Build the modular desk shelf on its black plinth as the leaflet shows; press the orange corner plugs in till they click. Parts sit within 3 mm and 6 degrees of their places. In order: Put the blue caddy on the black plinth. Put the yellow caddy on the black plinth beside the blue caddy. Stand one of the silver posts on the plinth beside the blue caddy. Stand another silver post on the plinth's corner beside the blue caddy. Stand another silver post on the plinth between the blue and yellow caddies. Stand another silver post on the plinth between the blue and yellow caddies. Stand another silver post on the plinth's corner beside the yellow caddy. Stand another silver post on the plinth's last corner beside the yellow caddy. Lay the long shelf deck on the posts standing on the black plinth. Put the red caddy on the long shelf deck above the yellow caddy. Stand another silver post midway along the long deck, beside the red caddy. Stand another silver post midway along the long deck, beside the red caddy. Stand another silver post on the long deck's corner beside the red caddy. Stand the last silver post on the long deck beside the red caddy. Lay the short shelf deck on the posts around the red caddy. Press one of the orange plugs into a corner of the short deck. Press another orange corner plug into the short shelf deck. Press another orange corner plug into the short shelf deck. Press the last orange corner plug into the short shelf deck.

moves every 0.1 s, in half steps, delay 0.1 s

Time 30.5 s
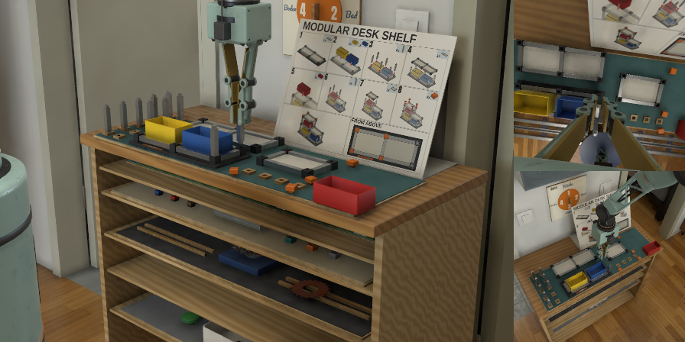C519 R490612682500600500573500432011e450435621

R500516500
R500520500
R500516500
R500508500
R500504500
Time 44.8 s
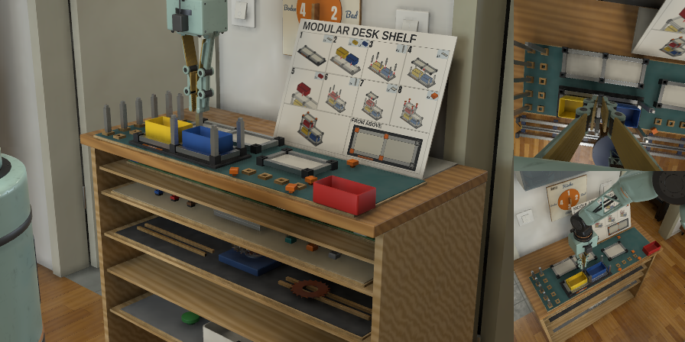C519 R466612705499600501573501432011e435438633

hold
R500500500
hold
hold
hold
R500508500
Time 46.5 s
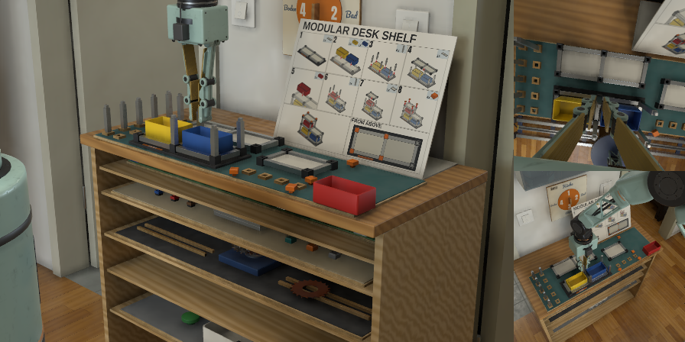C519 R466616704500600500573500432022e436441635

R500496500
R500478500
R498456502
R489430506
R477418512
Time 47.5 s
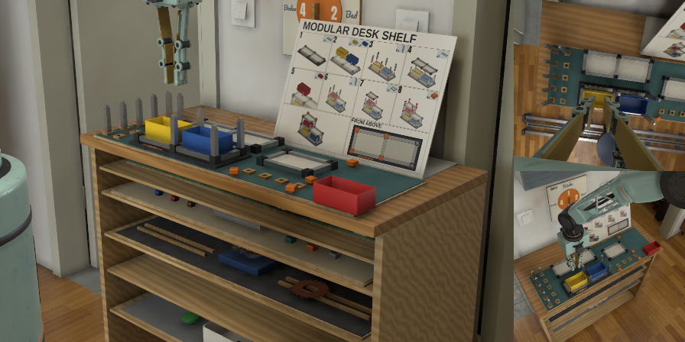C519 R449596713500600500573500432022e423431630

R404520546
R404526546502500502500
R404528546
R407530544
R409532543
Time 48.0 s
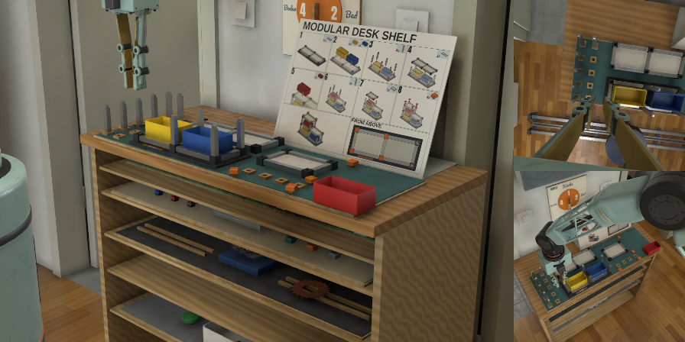C519 R424602725501600499573499432022e409437639

R420530536
R436532529
R460526519
R480522509
R495512503
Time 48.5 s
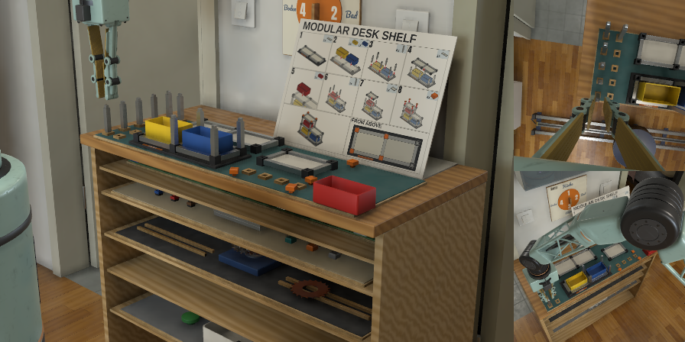C519 R407610733501600499573499432022e398444647

hold
hold
hold
R500516500
R500530500
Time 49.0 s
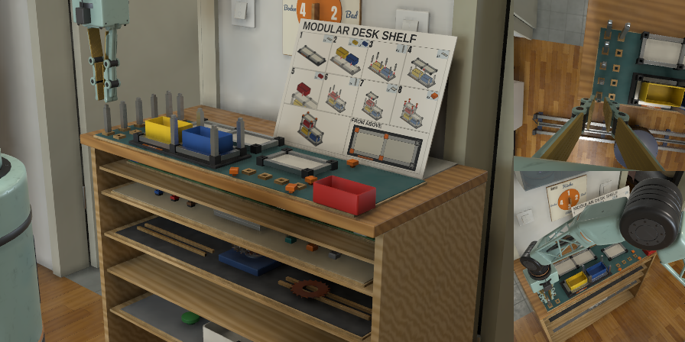C519 R407611733500600500573500432022e399445648

R500540500
R500536500
R500528500
R500518500502500500478
R500508500
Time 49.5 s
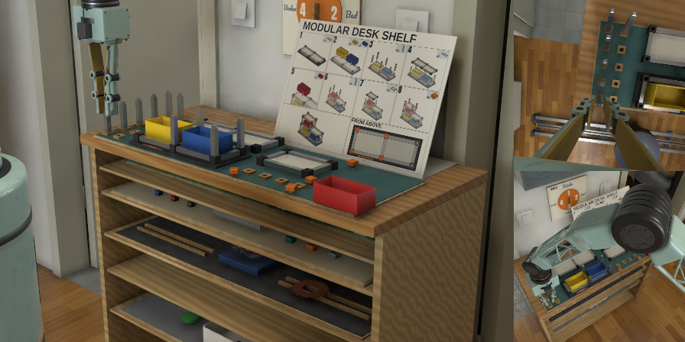C519 R407620733500600500573500432022e399449652

R500504500
hold
hold
hold
hold
R500480500
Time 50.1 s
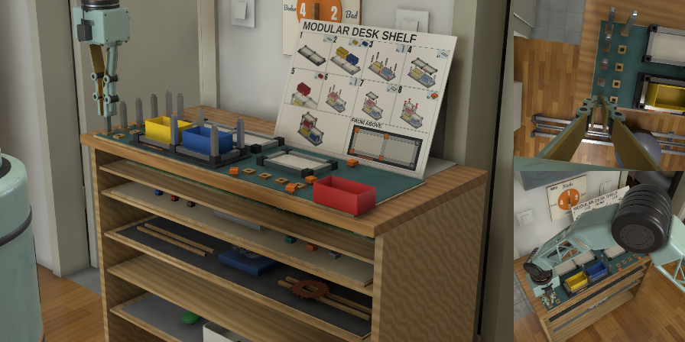C519 R407620733499600501573501432011e399450652

R503458496
R525442476
R551446454498500500500
R569462435
R574482426
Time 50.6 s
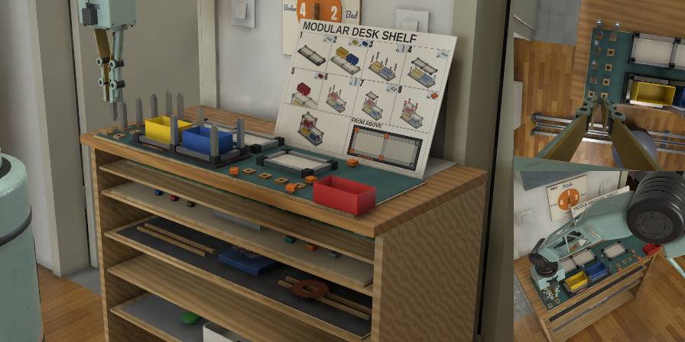C519 R414609726500600501573501432011e402441645

R569506431
R557518445
R537522466
R519520483
R505512493
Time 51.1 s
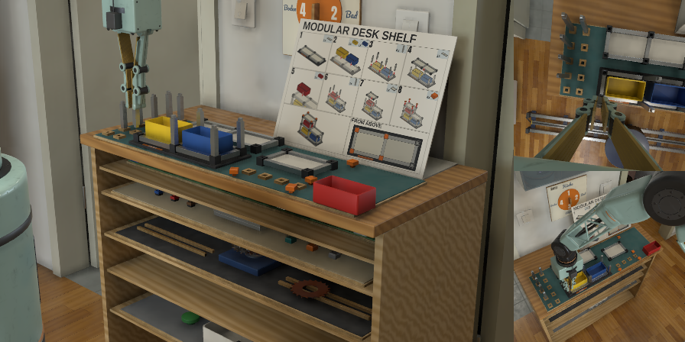C519 R428611712499600501573501432011e412436638

hold
hold
R500500500
R500502500
R500508500
R500516500
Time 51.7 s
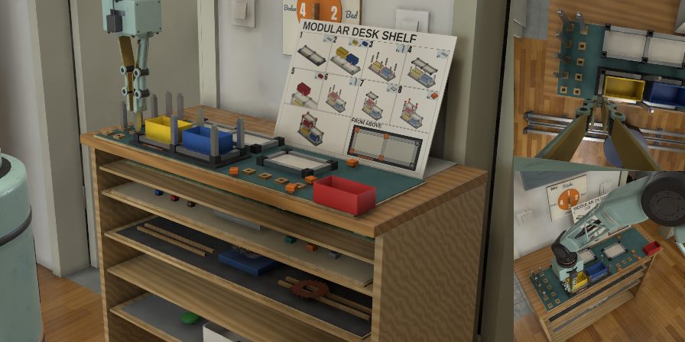C519 R428612712500600500573500432011e412437639

R500518500
R500516500
R500510500
hold
hold
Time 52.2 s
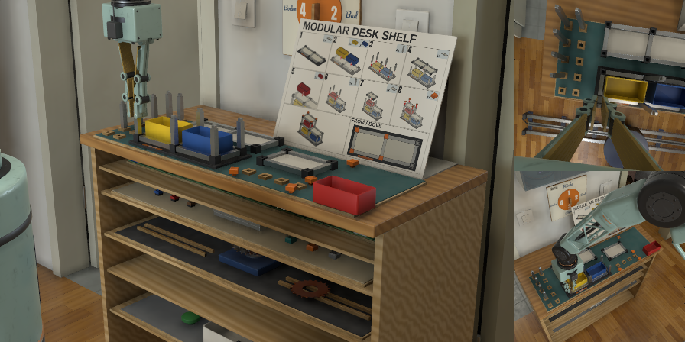C519 R429616712500600500573500432011e413438640

R500500500
hold
hold
hold
R500500500500500500511
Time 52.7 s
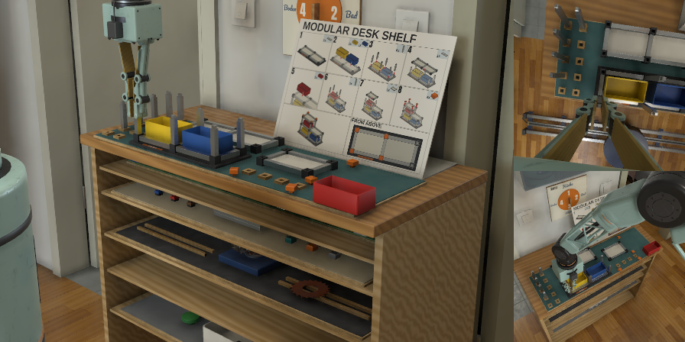C519 R429616712500600500573500432011e413439641

hold
hold
hold
R500492500
R500472500
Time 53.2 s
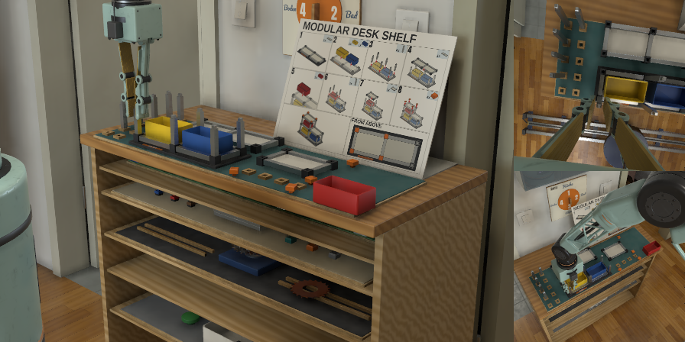C519 R429616712500600500573500432022e413439641

R497448504
R491428515
R482428533
R471448562
R463480583
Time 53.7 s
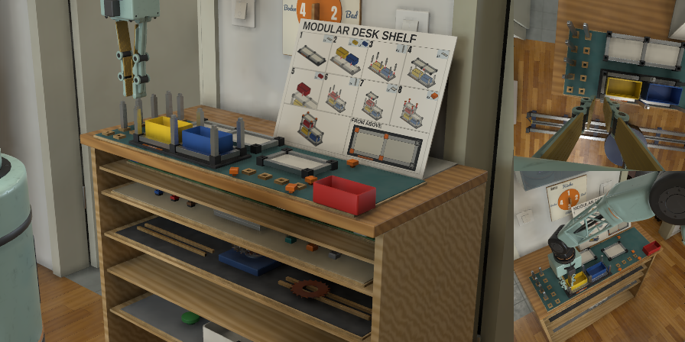C519 R427602715500600501573501432022e410432635

R459518592
R461542591
R467550579
R475546561504500501500
R485534536
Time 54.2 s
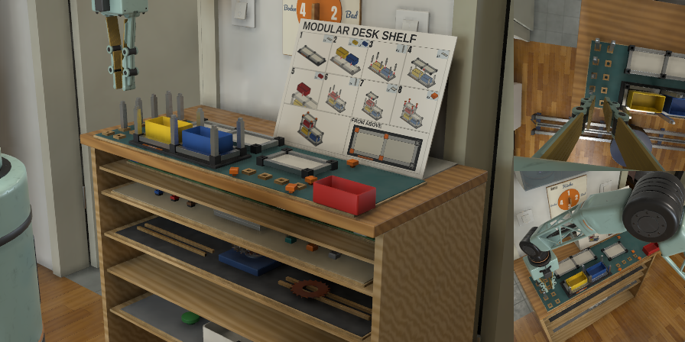C519 R417606737500600498573499432022e404446648

R493524517
R497512506
hold
hold
hold
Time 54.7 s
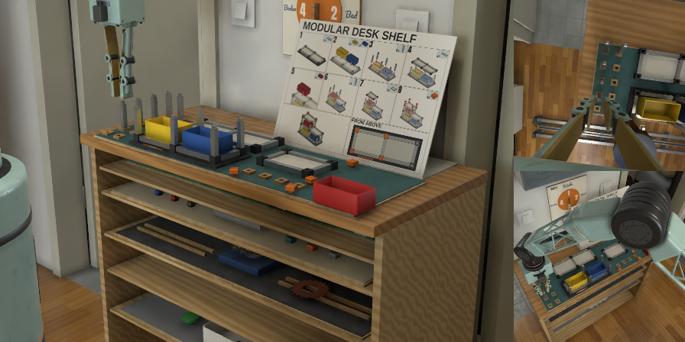C519 R415611742500600500573500432022e403451652

R500514500
R502530500
R502540502
R500536502
R500526500
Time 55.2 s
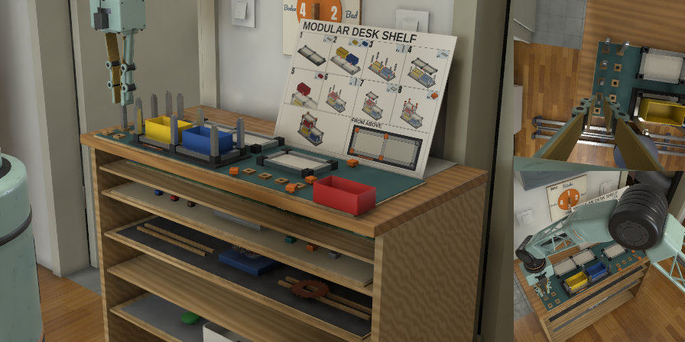C519 R415616742500600500573500432022e404454654

R500518498500500500478
R500510500
hold
hold
R500500500
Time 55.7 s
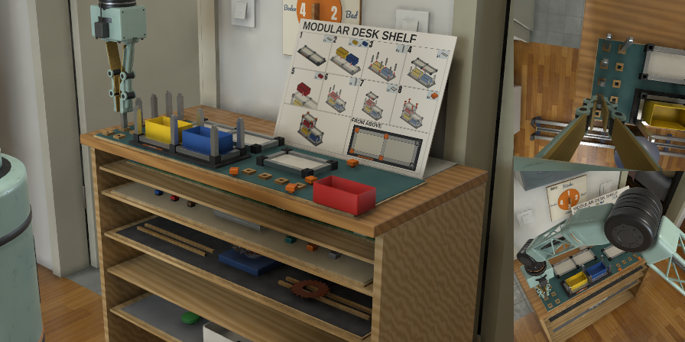C519 R415621742500600500573500432011e404456656

hold
hold
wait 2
R500484500
R505466497
R523448486
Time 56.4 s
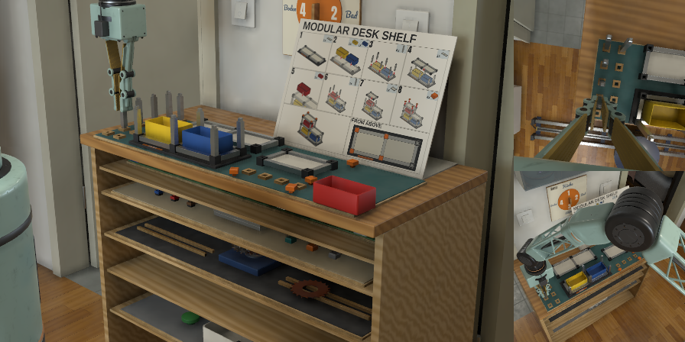C519 R415618742500600500573500432011e404456656

R545446474500500500500
R566452461
R575466455
R578484453
R575498457
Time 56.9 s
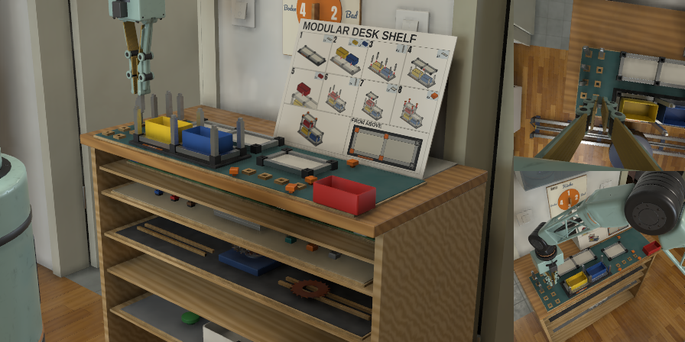C519 R430607733499600501573502432011e411445647

R561514464
R545528476
R523530488
R509522496
R502510498
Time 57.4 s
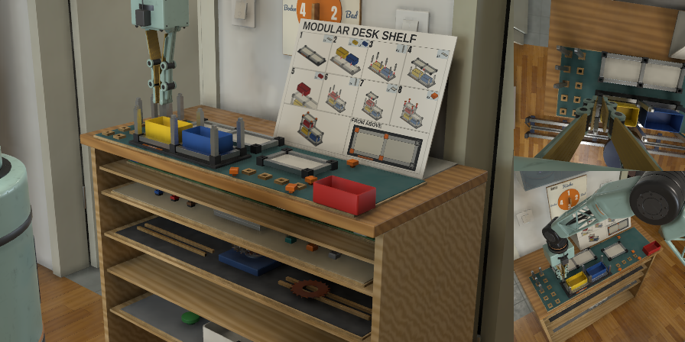C519 R442612726499600500573501432011e420445644

hold
hold
hold
R500506502
R500514500
R500520500
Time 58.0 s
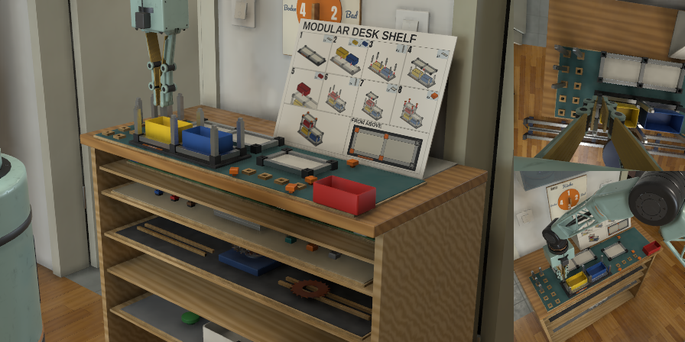C519 R442613726500600500573500432011e420446645

R500518500
hold
hold
hold
R500502500500500500511
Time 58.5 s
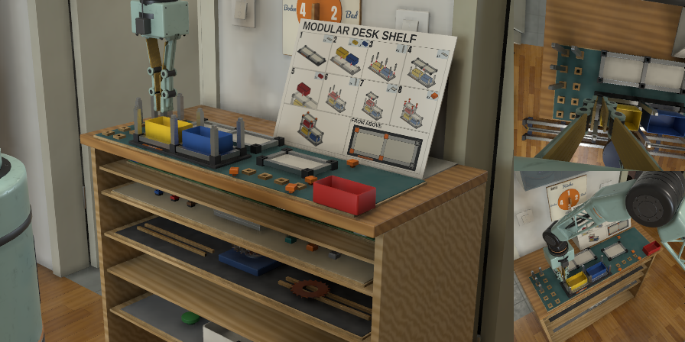C519 R442616726500600500573500432011e420448646

hold
hold
hold
R500490500
R500472500
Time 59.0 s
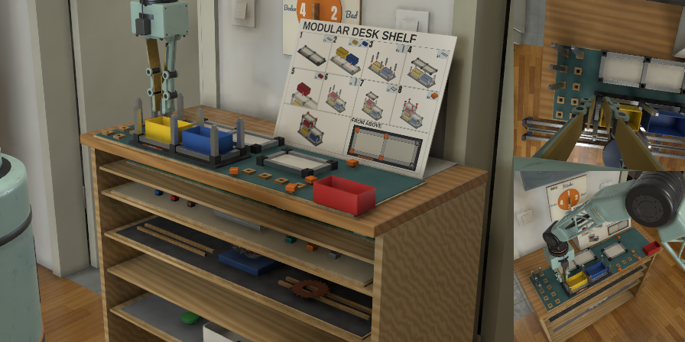C519 R442616726500600500573500432022e420448646

R507450497
R519434495
R542432493
R567444488
R584472487
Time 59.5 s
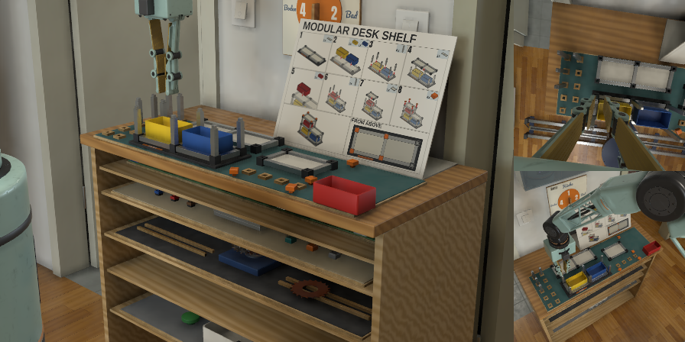C519 R447603726500600501573500432022e421441640

R590500488
R587530489
R583552492
R576566495
R567574498
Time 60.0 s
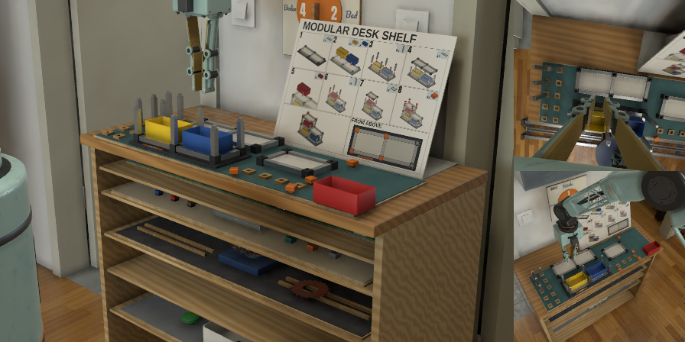C519 R469605723499600500573501432022e435445639

R553574497
R535568500
R516556499
R504538501
R500520500
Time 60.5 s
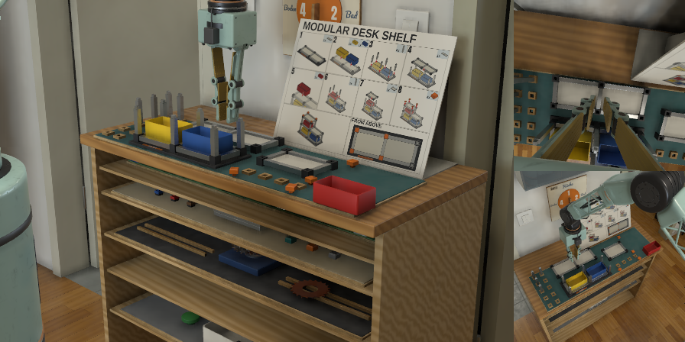C519 R481623722499600499573501432022e445457645

hold
hold
hold
R500510502
R500520502
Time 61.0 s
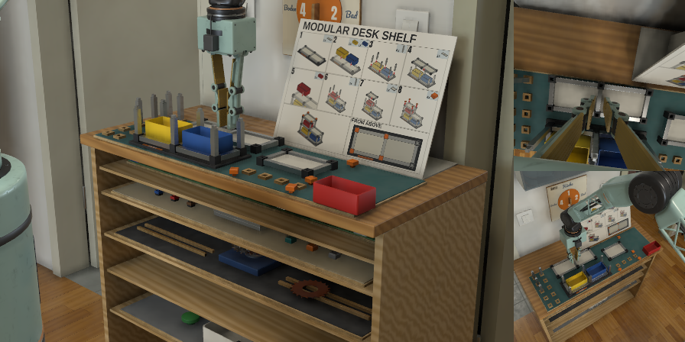C519 R481625722500600500573500432022e445458645

R500526500
R500520500
R500510500
hold
R498500500500500500478
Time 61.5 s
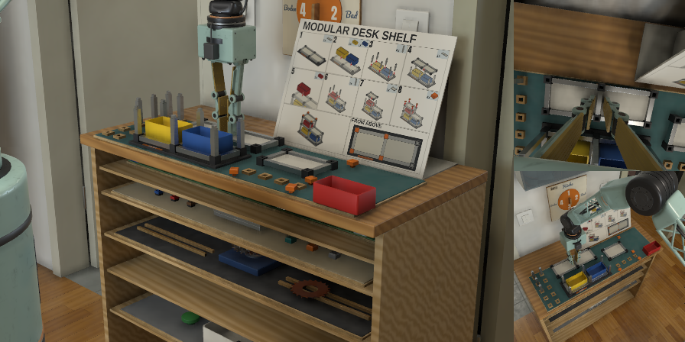C519 R481630722500600500573500432022e446461647

R500500500
R500500500
hold
hold
hold
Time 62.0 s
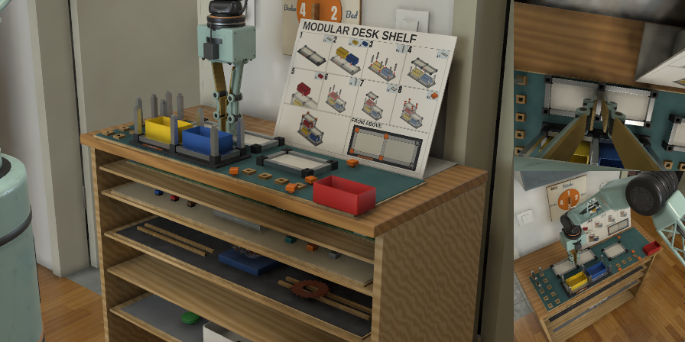C519 R481630722500600500573500432011e446461647

hold
hold
R500478500
R500454500
R500422500
R500404500
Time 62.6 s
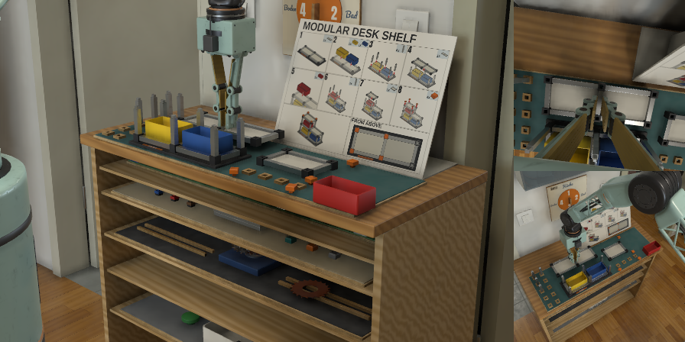C519 R481624722500600500573500432011e445458646

R498392498
R497392493
R490398486
R482400474
R467414457
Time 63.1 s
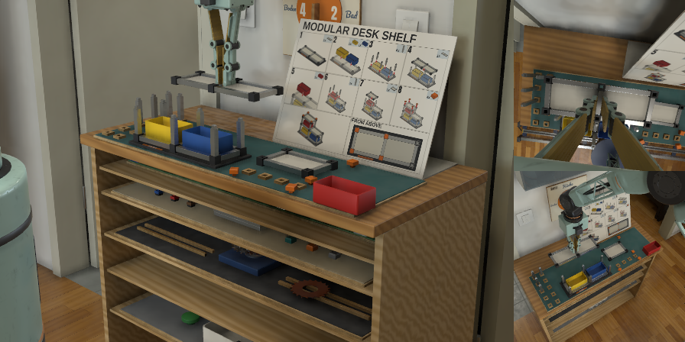C519 R480596720500600501573500432011e440443635

R451436443
R435470433
R429502432
R436538436
R449562442
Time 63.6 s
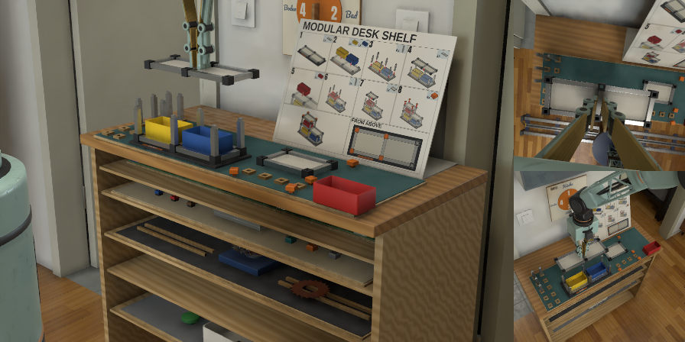C519 R465587704501600502573500432011e429426622

R471574460
R487570479
R497550493
R498530500
R500512500
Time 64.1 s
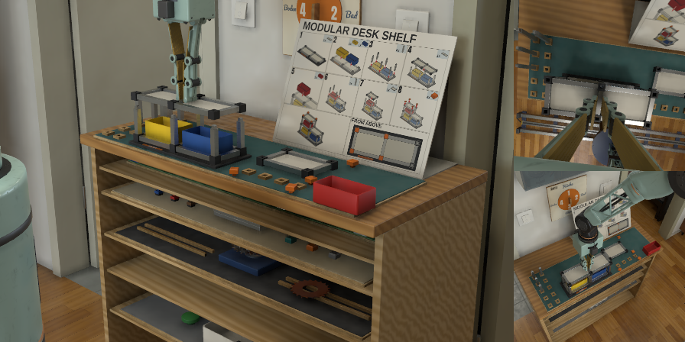C519 R459604697500600500573500432011e429429625

hold
hold
hold
R500506500
R500512500
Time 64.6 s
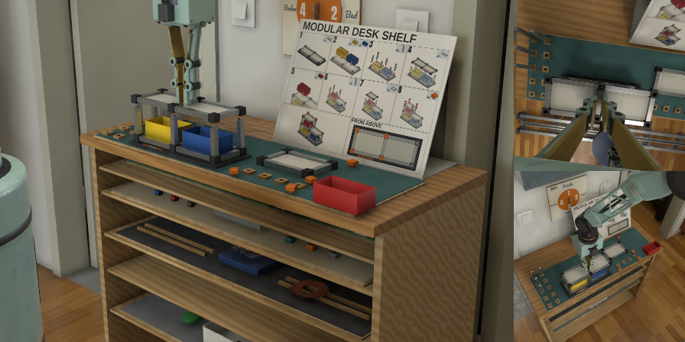C519 R459605697500600500573500432011e430430626

R500514500
R500512500
R500510500
R500510500
hold
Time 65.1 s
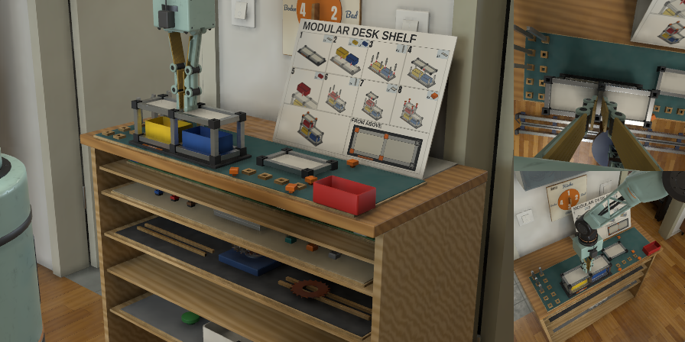C519 R459608697500600500573500432011e430432628

hold
R500498500
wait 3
R500500500500500500511
hold
hold
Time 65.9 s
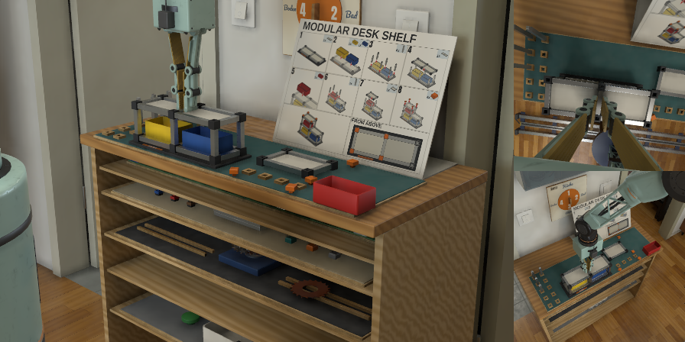C519 R459608697500600500573500432011e430432628

hold
R500494500
R500476498
R508460489
R525456472
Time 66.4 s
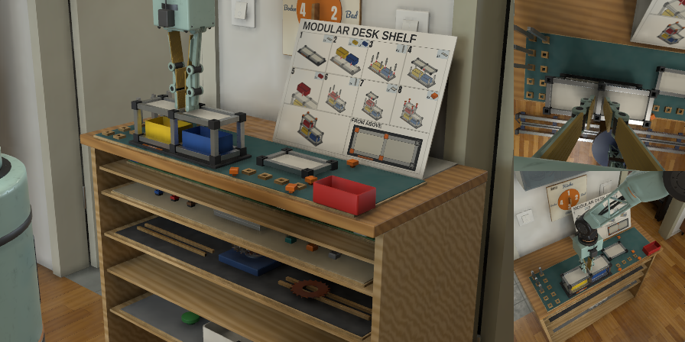C519 R459606697500600500573500432022e430431627

R545466453500500500540
R561480434500500500540
R571492423500502500540
R573500420498502500540
R573506420498500500540
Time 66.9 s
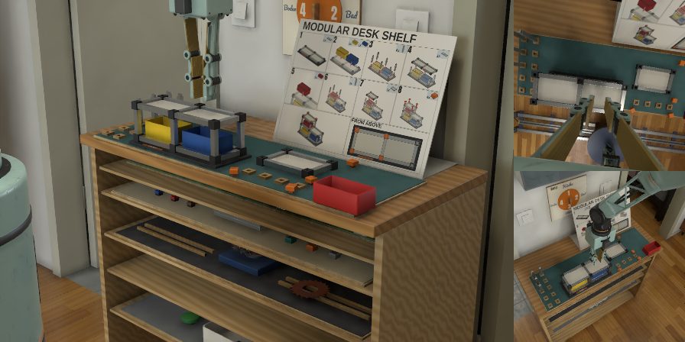C519 R471599683500600501573501431034e436424616

R573508420498500500540
R573510420498500500540
R571514419496502499540
R571516419496502497530
R573518420
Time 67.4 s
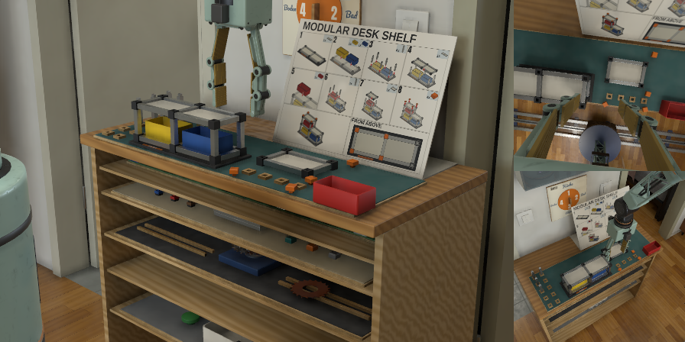C519 R491601662498600502572502431106e449422605

R571522419
R571524419
R573524422
R573526422
R571528421
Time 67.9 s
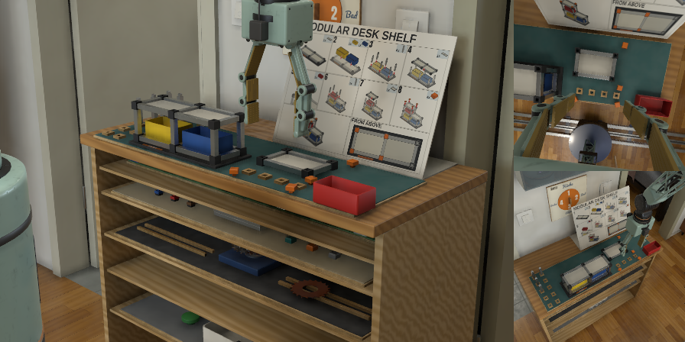C519 R510607641499600501572502431121e463424595

R571530421496502497500
R573530422
R573530424
R568530427
R560530436
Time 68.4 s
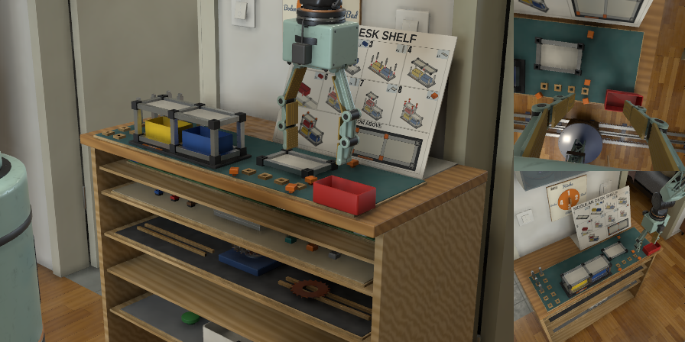C519 R529614620498600501572502430121e479429584

R547528452
R528524470
R512518488
R505510497
hold
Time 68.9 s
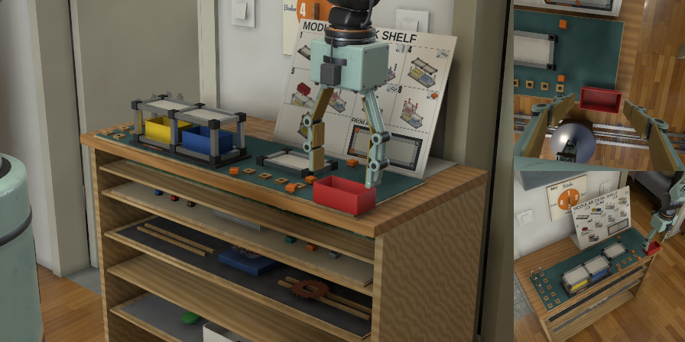C519 R539621609499600501572501430121e488434579

hold
R500510500
R500520500
R500522500
R498516500500500500481
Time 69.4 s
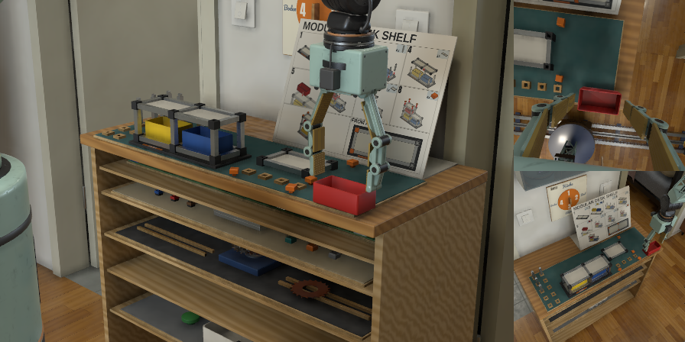C519 R540623608500600500572500430121e489436580

R500508500
R500506502
hold
hold
hold
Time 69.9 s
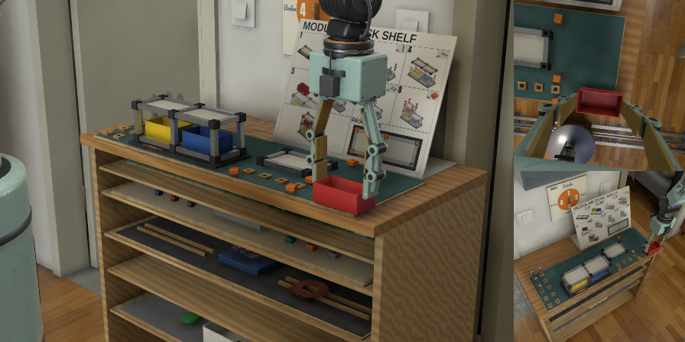C519 R539626609500600500572500430107e491437581

hold
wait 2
R500480500
R497458504
R475442524
R452446550
